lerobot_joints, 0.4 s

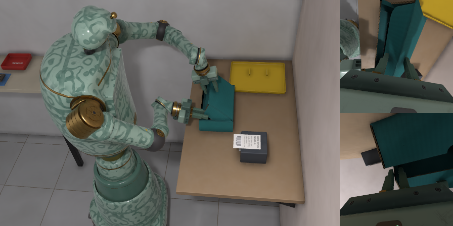R joints 46 -11 -104 70 10 -120 151, 450 89 101, 97 -12 -21, 13 99 3, 14. L joints 57 41 -64 110 86 -108 -2, 478 187 160, 26 -3 -96, 96 -9 26, 42. Torso joints 394. Base. Camera 460 -1074 1424, -10 66 -74, 99 3 -10
{"right_j1.pos": 46.4, "right_j2.pos": -10.5, "right_j3.pos": -104.4, "right_j4.pos": 70.1, "right_j5.pos": 10.3, "right_j6.pos": -119.7, "right_j7.pos": 151.0, "right_grip.pos": 13, "left_j1.pos": 57.4, "left_j2.pos": 41.4, "left_j3.pos": -64.0, "left_j4.pos": 109.6, "left_j5.pos": 86.5, "left_j6.pos": -108.0, "left_j7.pos": -1.6, "left_grip.pos": 38, "t1.pos": 393.9, "forward.pos": 0.0, "left.pos": 0.0, "turn_left.pos": 0.0}

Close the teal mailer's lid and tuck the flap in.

{"right_j1.pos": 39.8, "right_j2.pos": -1.4, "right_j3.pos": -99.5, "right_j4.pos": 88.1, "right_j5.pos": 6.8, "right_j6.pos": -128.5, "right_j7.pos": 146.6, "right_grip.pos": 13, "left_j1.pos": 56.4, "left_j2.pos": 41.7, "left_j3.pos": -64.1, "left_j4.pos": 110.5, "left_j5.pos": 84.4, "left_j6.pos": -107.0, "left_j7.pos": -1.1, "left_grip.pos": 30, "t1.pos": 393.8, "forward.pos": 0.0, "left.pos": -0.2, "turn_left.pos": 0.0}
